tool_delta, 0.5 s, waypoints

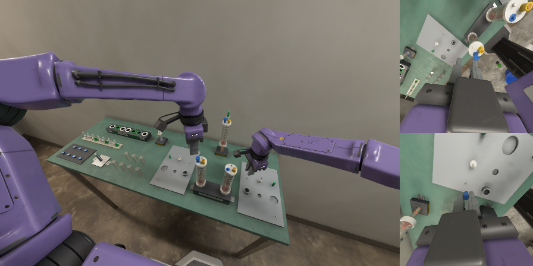R 234 553 338, 0 100 1, 21 1 -98, 13. L -24 354 306, 0 100 0, 22 0 -98, 22. Base. Camera 644, 0 68 73, 100 0 0

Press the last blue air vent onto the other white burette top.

R402532324499500506487 L464386628500500434494 B500500500
